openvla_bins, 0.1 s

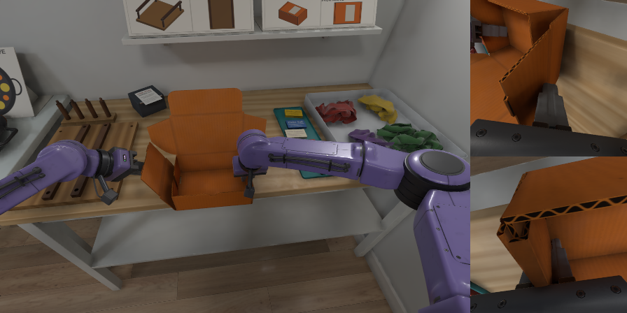R 38 64 726, -4 40 92, -99 8 -8, 13. L -237 39 634, 57 15 81, -78 39 48, 0. Base. Head -7 46. Camera 1404, 0 -70 -71

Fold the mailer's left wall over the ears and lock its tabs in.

128 128 128 128 128 128 10 133 125 127 125 118 135 0 128 128 128 128 128
